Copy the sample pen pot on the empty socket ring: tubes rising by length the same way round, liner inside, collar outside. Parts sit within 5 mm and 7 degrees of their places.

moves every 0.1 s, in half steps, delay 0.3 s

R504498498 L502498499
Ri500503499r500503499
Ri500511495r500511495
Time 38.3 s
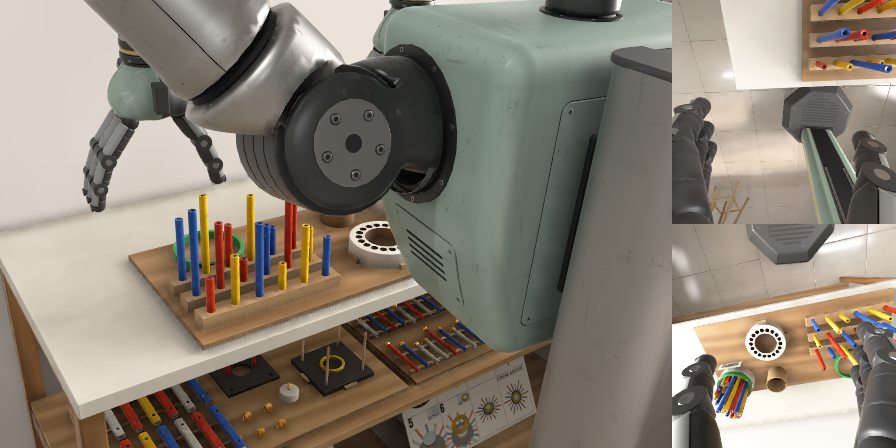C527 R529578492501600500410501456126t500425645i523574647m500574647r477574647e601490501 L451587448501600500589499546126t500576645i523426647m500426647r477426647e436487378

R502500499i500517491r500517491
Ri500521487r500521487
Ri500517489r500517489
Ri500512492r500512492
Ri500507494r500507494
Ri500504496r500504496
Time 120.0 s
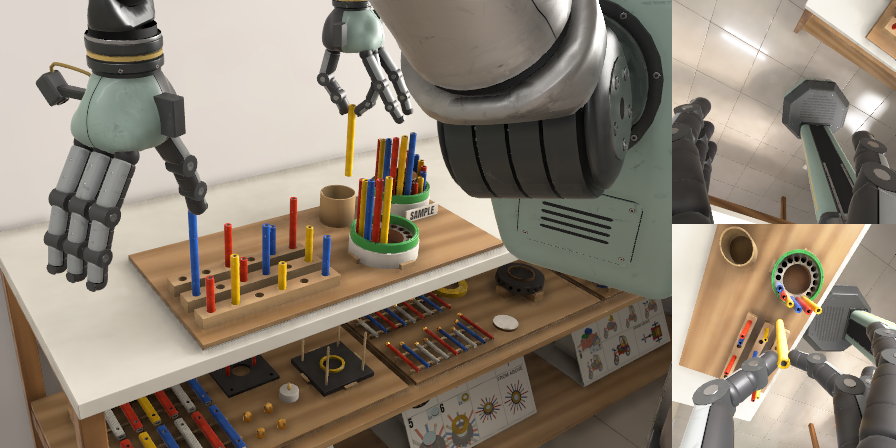C527 R514584519507600497591493458006t500486644i523580644m500511646r477584643e577491536 L459574393501600501552499586126t500576645i523426647m500426647r477426647e484473325

R520530528
R515548522
R510572515
R506582509
R503580503
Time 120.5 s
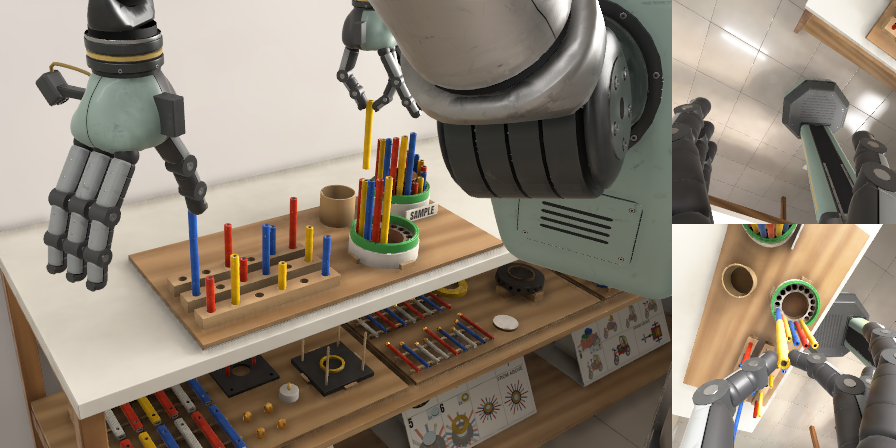C527 R521590531507600497590492457006t500486644i523578645m500511646r477584643e586497541 L459574393500600500551499586126t500576645i523426647m500426647r477426647e484473326

R502564499
R501548497
R501526497
R501508497
hold
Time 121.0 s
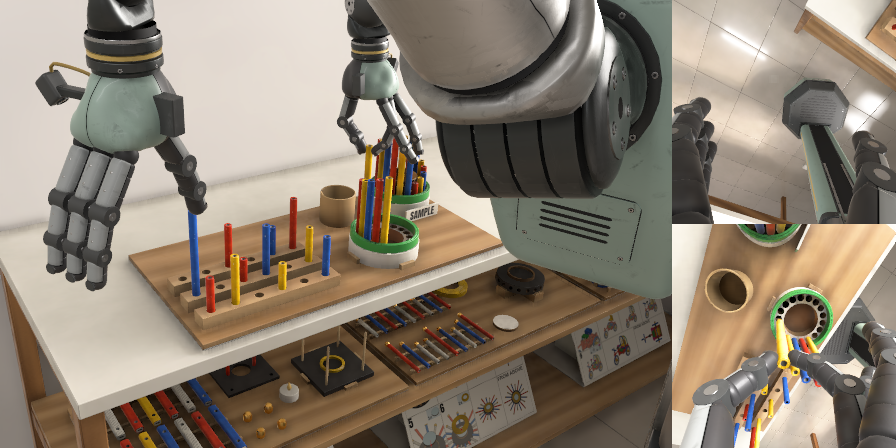C527 R522608532508600497590492457006t500486644i523578645m500511646r477584643e583505544 L459574393501600500552499586126t500576645i523426647m500426647r477426647e484473326

hold
R500504496
R497510493
R498516494
R501522497
R504522498e493522505
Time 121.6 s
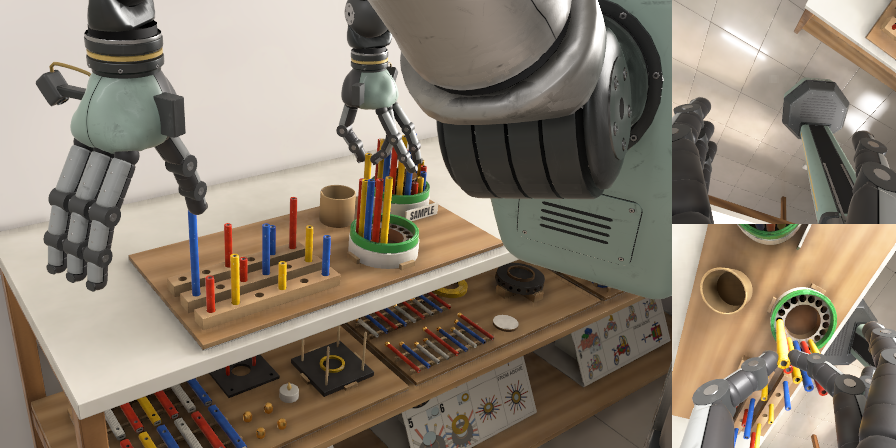C527 R522611532507600497590492457006t500486644i523578645m500511646r477584643e582507545 L459574393500600500552499586126t500576645i523426647m500426647r477426647e484473325

R502518499e496526506
R502516499e495520504
R501518497
R501522497
R502524499
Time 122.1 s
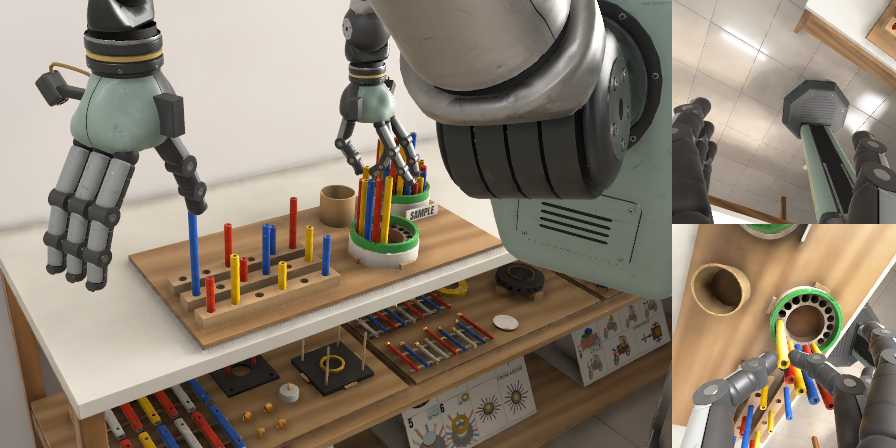C527 R521616531507600497590492457006t500486644i523578645m500511646r477584643e581511546 L459574393501600500552499586126t500576645i523426647m500426647r477426647e484473325

R502516499
hold
hold
R504500498500502500500t500507497m500489496r500504498
Rt500502499m500496499r500501499
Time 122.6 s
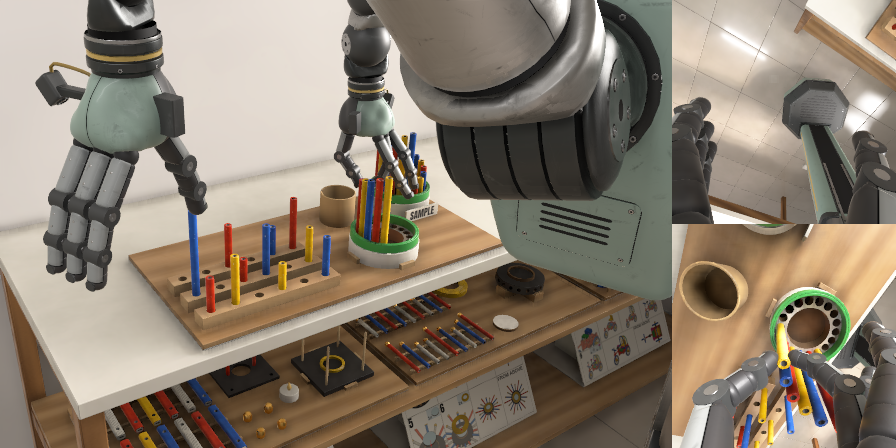C527 R521622531507600497590492457006t500487644i523578645m500511646r477584643e579514546 L459574393501600500552499586126t500576645i523426647m500426647r477426647e484473325

R502500499t500499500m500501500r500499500
Rr500499501
Rt500499500m500501500r500497502
Rt500499500
Rt500496500i500505498m500504500r500503498
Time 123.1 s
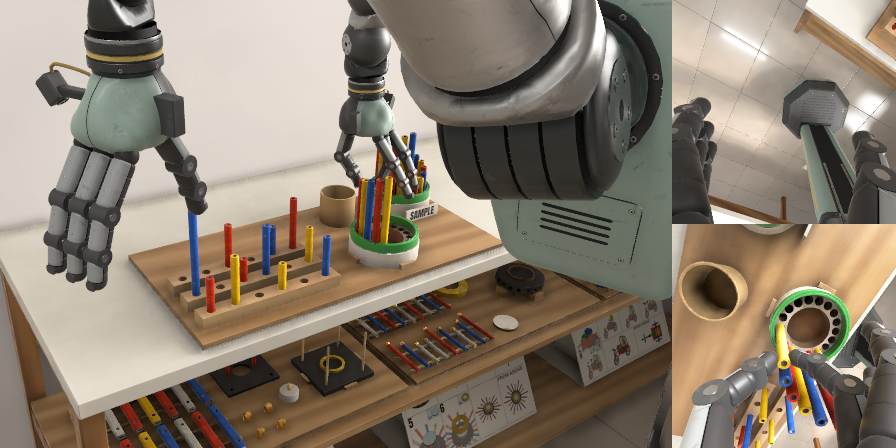C527 R521622531507600497590492457009t500485644i523578645m500512646r477584643e579514546 L459574393501600500552499586126t500576645i523426647m500426647r477426647e484473325

Rt500494500i500511494m500507500r500510494
Ri500516491m500506500
Rt500497500i500516490r500513491
R502494499i500514491r500512491
R499476498i500509493
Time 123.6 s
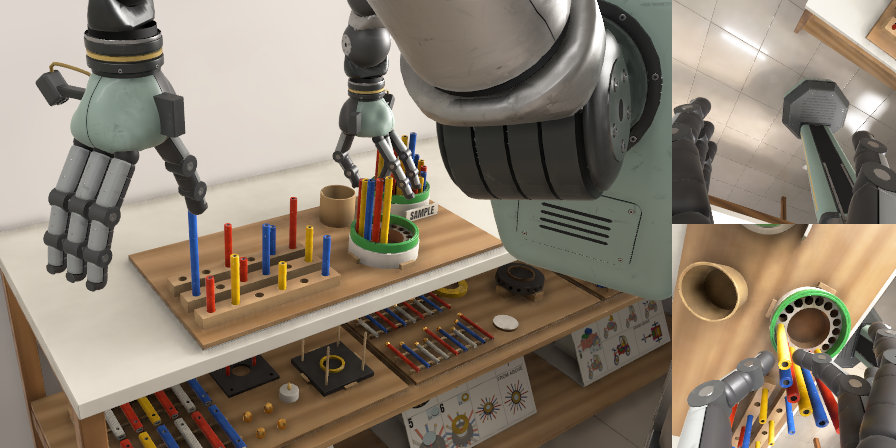C527 R521622531507600497590492457017t500481644i523584642m500517646r477588641e579515546 L459574393501600500552499586126t500576645i523426647m500426647r477426647e484473325

R497454497i500506495r500505495
R491438493r500503497
R482438488500502500500r500504497
R474450485500504500500r500503498
R466464481500504500500r500504496
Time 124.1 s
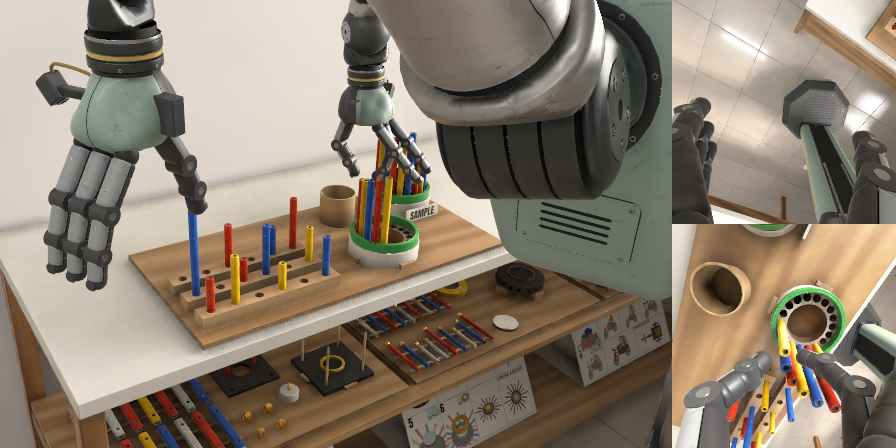C527 R521615531507600497590492457021t500480644i523601630m500519646r477599632e580512546 L459574393501600500552499586126t500576645i523426647m500426647r477426647e484473325

R454478478500506500500r500501498e449482482
R443492471500508500500r500502498
R429508464500510500500r500504496
R423524460500510500500r500504496
R432540465500510500500
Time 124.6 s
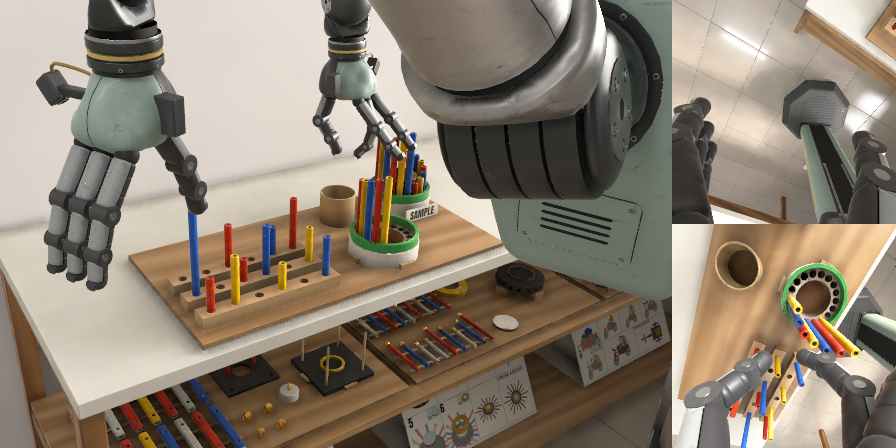C527 R509605525507600497587493452021t500480644i523602629m500519646r477599632e571506542 L459574393500600500552499586126t500576645i523426647m500426647r477426647e484473326

R447552472500508500500r500504496
R466558481501506502500r500504496
R483558490
R494546496
R499530498
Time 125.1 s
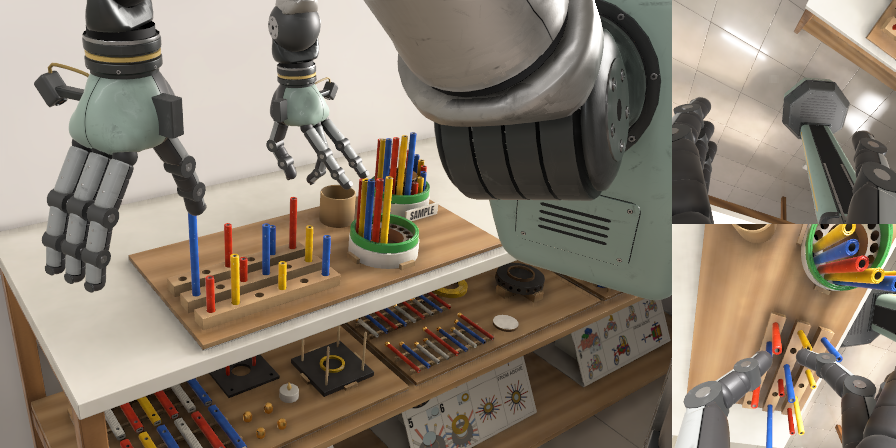C527 R493615518508600497583492445021t500480644i523602629m500519646r477600632e554511536 L459574393501600500552499586126t500576645i523426647m500426647r477426647e484473325

R502514499
hold
hold
hold
Rt500502500m500497500r500503497
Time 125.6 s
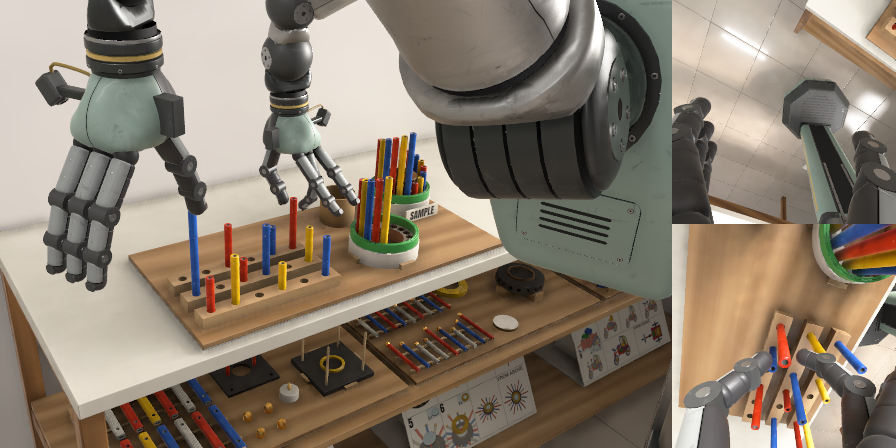C527 R491625517507600497583493445021t500480644i523602629m500519646r477600632e549518535 L459574393501600500552499586126t500576645i523426647m500426647r477426647e484473325

Rt500504500m500495500
hold
Rt500504500m500495500r500503497
Rt500504500m500495500
hold
Rt500504500
Rt500502499i500499501m500495498r500503497
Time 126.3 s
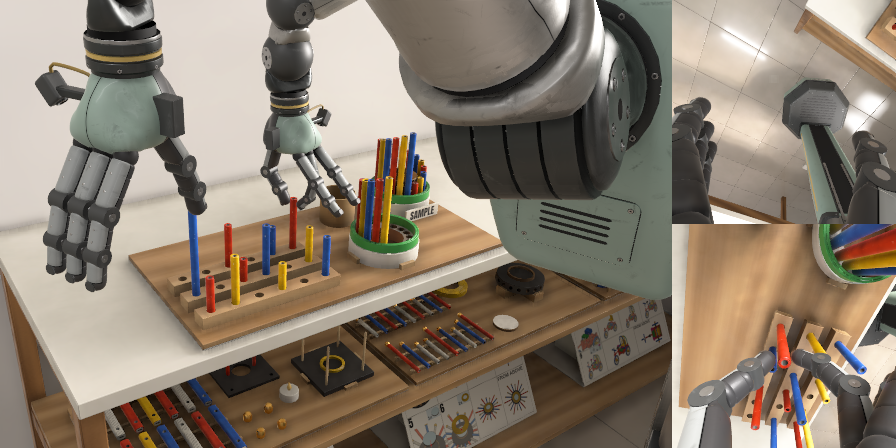C527 R491624517507600497583493445013t500483644i523602629m500514646r477599632e550518535 L459574393501600500552499586126t500576645i523426647m500426647r477426647e484473325

Rt500506498i500495504m500489495r500500499
Rt500508496i500494505m500484492r500497503
R504486500i500494505m500485493r500495504e498488496
R504462500t500510496i500494505r500495504e508474499
R510434504i500494505r500495503e520464502
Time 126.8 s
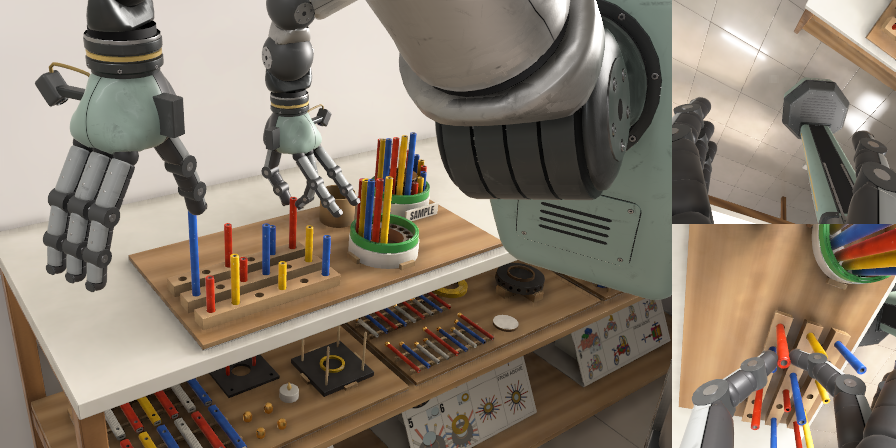C527 R491624517507600497583493445008t500486644i523601630m500511646r477598633e550518535 L459574393501600500552499586126t500576645i523426647m500426647r477426647e484473325

R523414510i500493505r500496503e535452505
R537406517500502500500
R552408526499504498500
R565418532499506498500i500497502
R573428537500506500500i500496502e579452509
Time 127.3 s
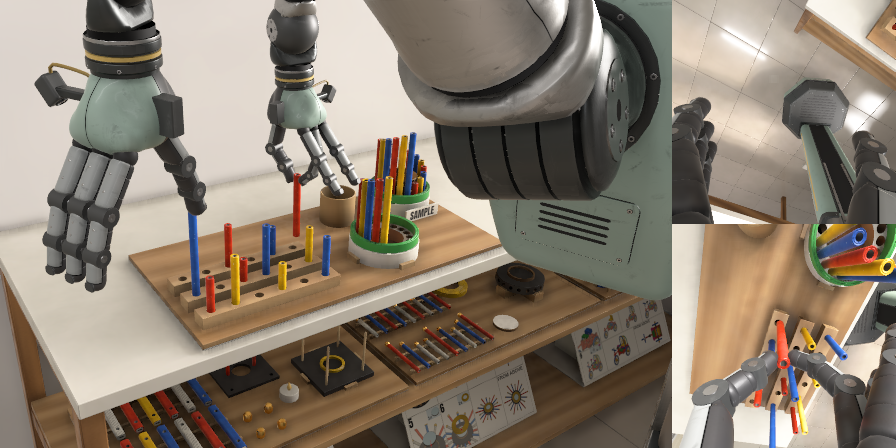C527 R493612518506600497583493445006t500486644i523592638m500510646r477589640e555510536 L459574393501600500552499586126t500576645i523426647m500426647r477426647e484473325

R573444537500506500500e576458506
R570456534e568480509
R561474529499504498500i500497502r500499500e556496510
R549490525499504498500i500496502
R538506519
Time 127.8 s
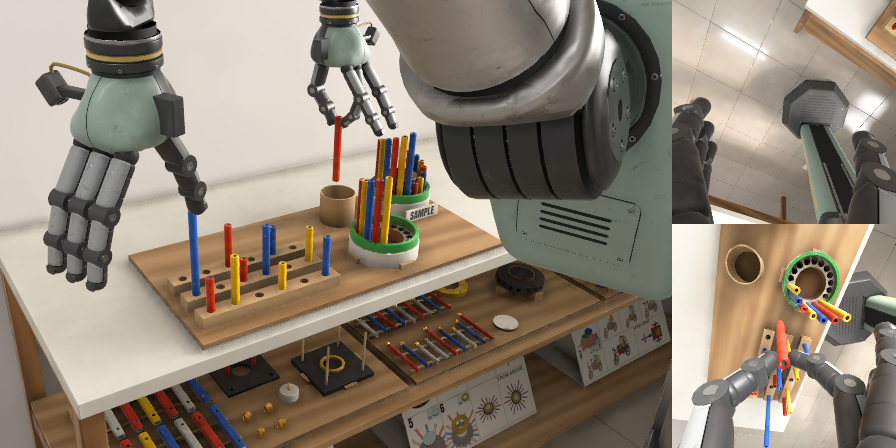C527 R510591527506600497580493441006t500486644i523585642m500510646r477589640e576498540 L459574393501600500552499586126t500576645i523426647m500426647r477426647e484473325

R532520515502502499500i500499501r500496502
R526540511i500498501r500494503
R518560508499502498500
R510572504i500501499m500486494r500495503
R505574502i500501499r500495502
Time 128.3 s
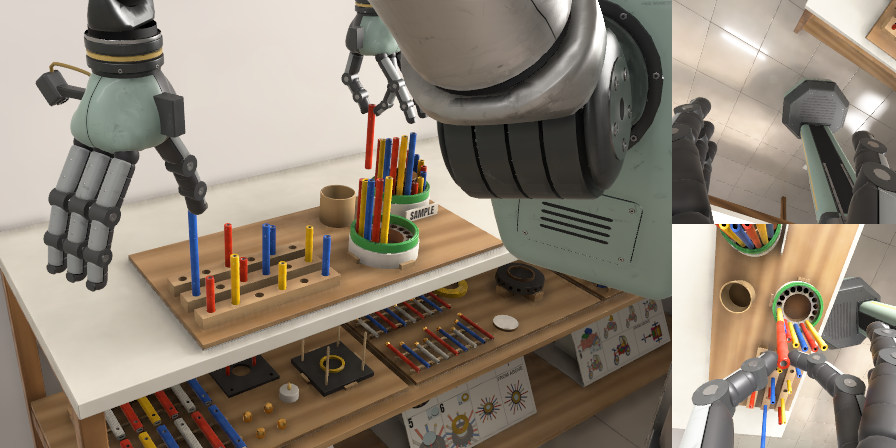C527 R523590533506600496579493439006t500486644i523582644m500510646r477587640e589499542 L459574393501600500552499586126t500576645i523426647m500426647r477426647e484473326

R502564499i500499500
R501546497
R501524497
R502508499i500498501
R504500498501500502500
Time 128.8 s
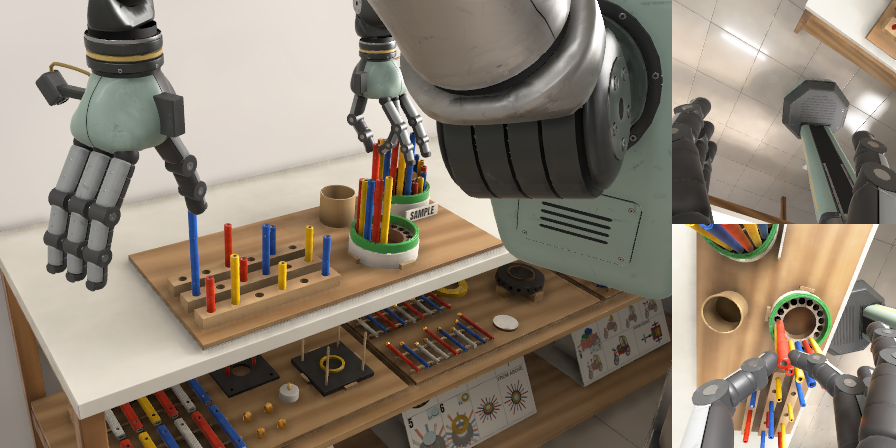C527 R525610534507600495578491438006t500486644i523580644m500511646r477578645e587509546 L459574393501600500552499586126t500576645i523426647m500426647r477426647e484473326

hold
hold
R496504495
R493510494
R496516495
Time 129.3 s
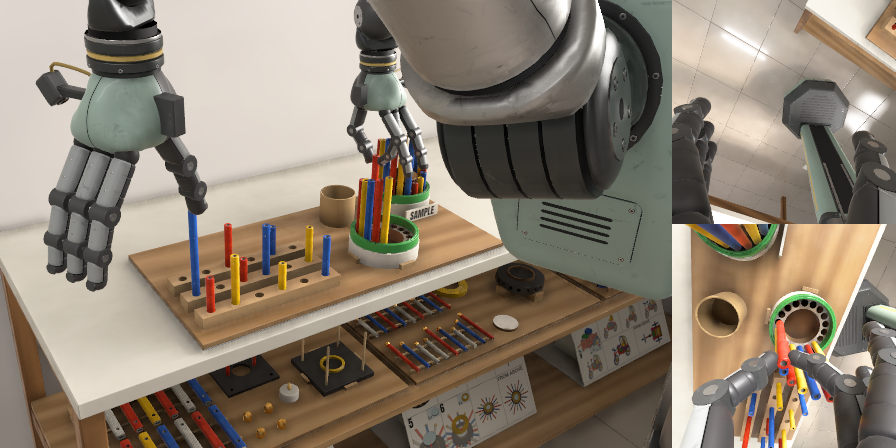C527 R525612534506600496578492438006t500486644i523578645m500511646r477578645e587510546 L459574393500600500552499586126t500576645i523426647m500426647r477426647e484473325

R498520496
R501520497
R504516498
R502516499
R502518499e495520504
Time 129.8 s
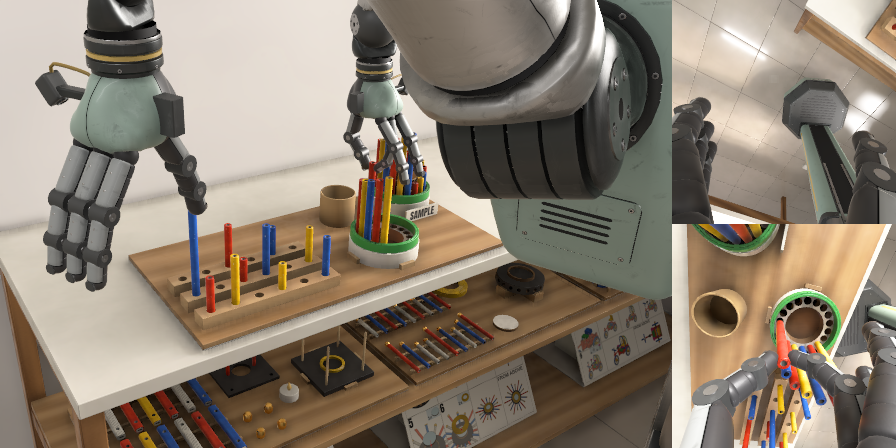C527 R524616533507600496578492438006t500486644i523578645m500511646r477578645e584512546 L459574393501600500552499586126t500576645i523426647m500426647r477426647e484473326

R502522499e496528506
R502524499e495522504
R502516499e494514502
hold
hold
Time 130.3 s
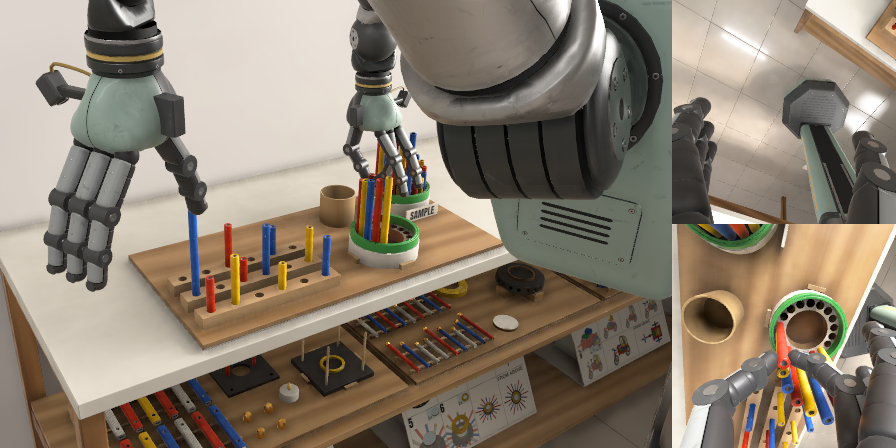C527 R524621534507600496578492438006t500486644i523578645m500511646r477578645e584516547 L459574393500600500552499586126t500576645i523426647m500426647r477426647e484473325

hold
Rt500505498m500493497
Rt500499500m500499500
Rm500501500
Rt500499500
Rt500499500m500501500
Rt500499500
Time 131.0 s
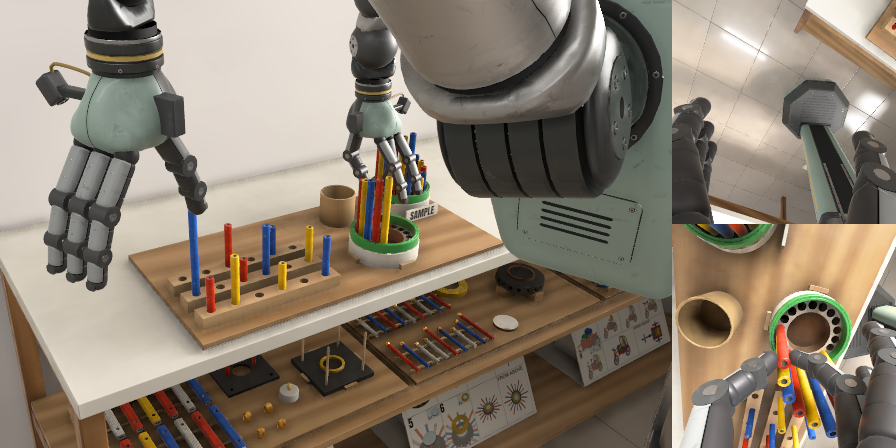C527 R524623534506600496578492438008t500486644i523578645m500512646r477578645e584518548 L459574393501600500552499586126t500576645i523426647m500426647r477426647e483473326

Rt500495500m500504500
hold
Rt500497500i500505498m500504500r500504498
Ri500514492m500503500r500514492
R501486497t500499500i500515491r500517491
R501462497i500513491m500502500r500514491
R498444496t500499501i500513491r500511492
